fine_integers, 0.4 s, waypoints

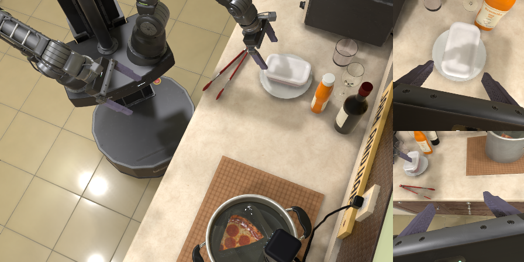R 396 13 306, 38 55 -74, 82 -58 0, 110. L 372 523 144, 31 32 -90, 70 -71 -1, 110. Camera 1089 29 1491, -38 9 -92, 42 91 -8
39617,1311,30624,-23626,-12249,-9045,11000,37151,52347,14359,-26806,-10964,-6138,11000

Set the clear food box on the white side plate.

39622,1320,30627,-23624,-12245,-9047,11000,36004,51127,15429,-26848,-10990,-6056,11000
